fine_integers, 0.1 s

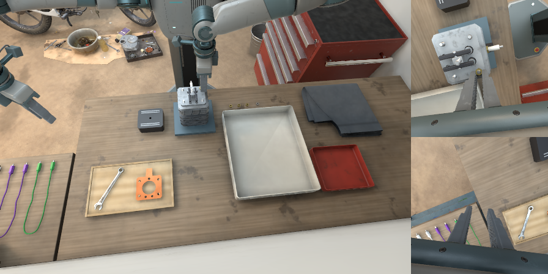R 558 -511 227, 0 0 -100, 52 85 0, 33. L 454 25 185, 0 0 -100, -99 11 0, 12. Base. Camera 973 -44 813, -43 7 -90, 12 99 2
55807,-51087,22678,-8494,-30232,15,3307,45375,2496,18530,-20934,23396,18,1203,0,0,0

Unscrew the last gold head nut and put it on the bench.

55835,-51112,22682,-8486,-30238,27,3307,44946,2292,18561,-27343,15425,48,0,-2,-24,-2
